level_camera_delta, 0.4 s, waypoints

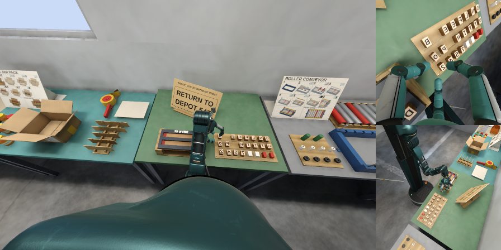R 156 610 375, 54 84 -5, 36 -28 -89, 40, tips 0 -28 152, 24 14 152, -25 14 152. Base. Camera 1554, 0 81 59, 100 0 0

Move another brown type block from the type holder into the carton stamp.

R635550549501500499499t500500500i500500500m500500500 B500500500
